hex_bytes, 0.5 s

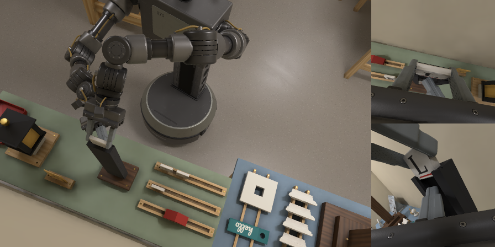R -205 869 311, 37 -3 -93, -88 31 -36, 0. L -209 802 296, -24 73 -64, -94 0 35, 57. Base. Camera 1227, 7 91 41, 100 -7 0

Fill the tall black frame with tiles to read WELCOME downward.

800800800800800800FFF7AD804863800800800929800800800
